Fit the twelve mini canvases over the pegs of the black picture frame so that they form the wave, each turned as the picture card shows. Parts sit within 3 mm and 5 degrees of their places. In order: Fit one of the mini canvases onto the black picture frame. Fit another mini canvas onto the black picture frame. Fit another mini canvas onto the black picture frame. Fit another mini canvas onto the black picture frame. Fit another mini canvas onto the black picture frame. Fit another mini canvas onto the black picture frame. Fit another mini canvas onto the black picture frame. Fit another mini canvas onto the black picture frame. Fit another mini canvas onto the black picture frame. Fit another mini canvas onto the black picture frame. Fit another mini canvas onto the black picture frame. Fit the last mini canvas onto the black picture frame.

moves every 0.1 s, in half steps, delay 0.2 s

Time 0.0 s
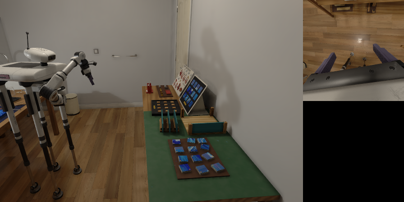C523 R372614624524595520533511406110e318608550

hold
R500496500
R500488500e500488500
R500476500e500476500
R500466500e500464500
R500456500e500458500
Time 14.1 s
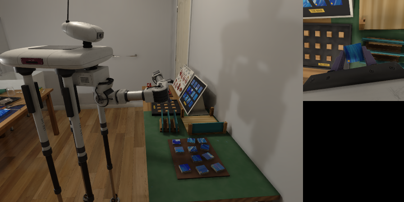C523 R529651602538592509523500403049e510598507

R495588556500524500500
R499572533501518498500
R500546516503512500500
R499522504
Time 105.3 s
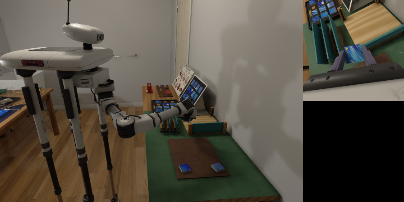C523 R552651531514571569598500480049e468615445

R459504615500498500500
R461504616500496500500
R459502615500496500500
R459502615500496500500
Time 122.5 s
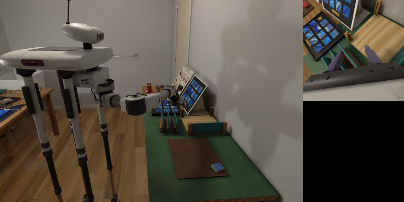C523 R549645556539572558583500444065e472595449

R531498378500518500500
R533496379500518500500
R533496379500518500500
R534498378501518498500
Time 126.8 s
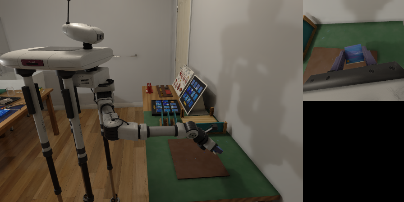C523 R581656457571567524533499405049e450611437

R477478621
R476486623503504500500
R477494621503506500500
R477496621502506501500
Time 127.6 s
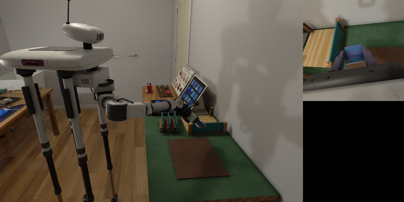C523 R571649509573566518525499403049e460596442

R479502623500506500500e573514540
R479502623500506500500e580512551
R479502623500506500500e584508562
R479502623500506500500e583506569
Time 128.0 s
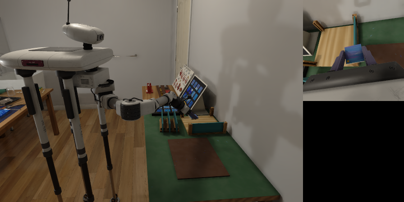C523 R567650535573566516521500402049e476598451

R479502623500504500500e583506582
R479502623500504500500e580504592
R479502623500506500500e576504602
R479504623500506500500e570508610
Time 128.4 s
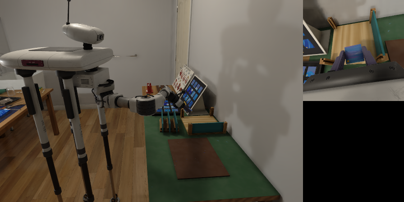C523 R563650558574566513518500402049e489599463

R479502623e560508615
R479502623500504500500e551504620
R482502622501506498500e541502625
R482502622
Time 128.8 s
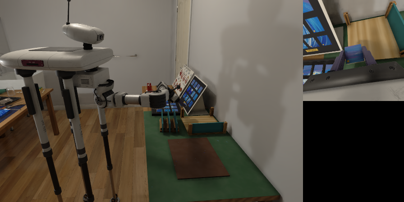C523 R558651585574566510514499401049e504601487

R482502622500504500500
R480504624502504501500
R480508624502504501500
R482512622500504500500
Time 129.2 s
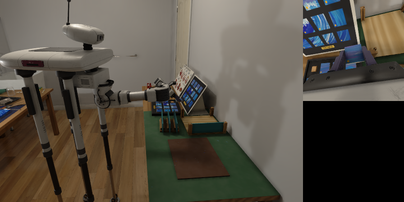C523 R554651615574566507510500400049e512603522

R481518620500504500500
R481524620501504498500
R483536618501504498500
R486546613500504500500
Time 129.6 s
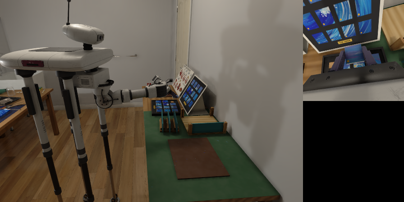C523 R550655641574567504506500400049e508607549

R488558602502504501500
R491566586502504501500
R495556559
R499538530501500498500
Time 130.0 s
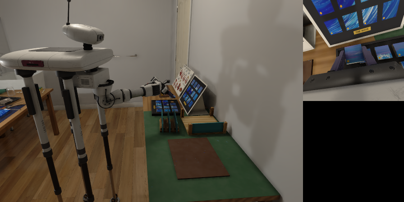C523 R547667663574567501502500400049e496615574

R502518510
hold
hold
R500500500
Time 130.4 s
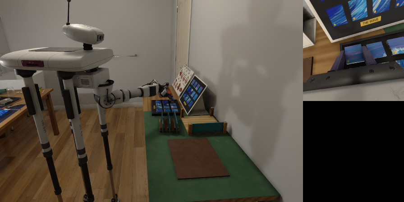C523 R546672667574567501502500400049e492618579

R502504501
R506516499
R511528499
R508530499
R503522500
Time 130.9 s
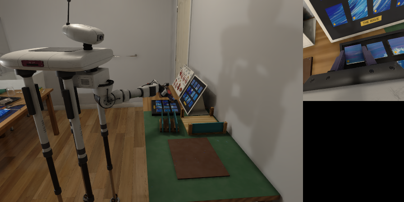C523 R547674667574567501502500400049e492620579

R500518500
R500516500
hold
hold
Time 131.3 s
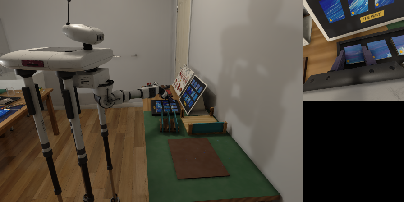C523 R548679667574567501502500400049e491622579

R500508500500500503510
R500508500500500503508
hold
R503504500500500500500
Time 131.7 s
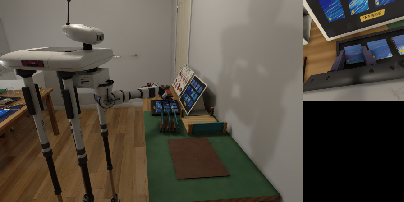C523 R548680667574567501502500400058e491622580

R500494500
R500472500
R492444491502496501500
R476422475502488501500
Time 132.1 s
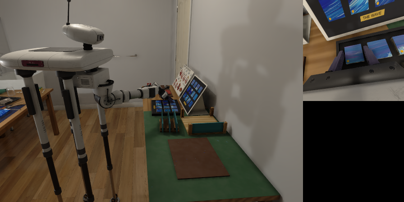C523 R548677667575567501502499400057e491621579

R457426454500480500533
R437450435500476500500
R426468423500474500500
R425466422500474500500e539464403
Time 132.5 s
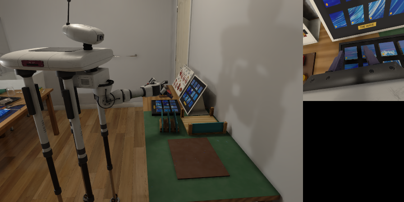C523 R539663659574567511515500401057e502612563

R426454426497474500500
R431438433497472500500
R436434436499474502500
R437442435499476502500
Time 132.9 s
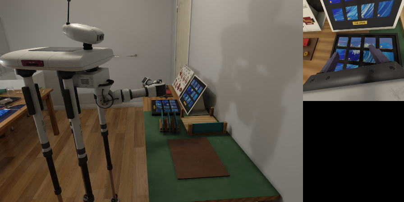C523 R523653643570566526535500406090e509604543

R445462444500480500500
R459486461500486500500
R478500479499492502500
R492502491
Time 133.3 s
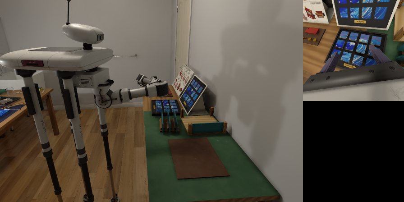C523 R512645632565566536549500413090e511599529

hold
hold
hold
hold
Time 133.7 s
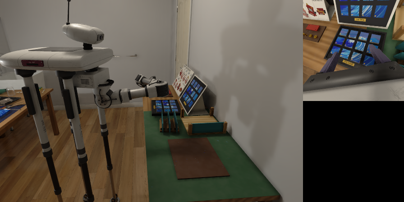C523 R511645630564567537550500413090e511599528

hold
hold
hold
hold
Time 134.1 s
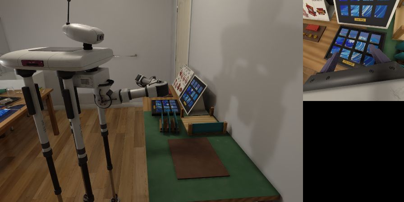C523 R511645630564567537550500413090e511599528

hold
hold
hold
hold
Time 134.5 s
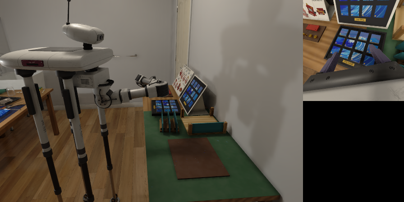C523 R511645630564567537550500413090e511599528

done
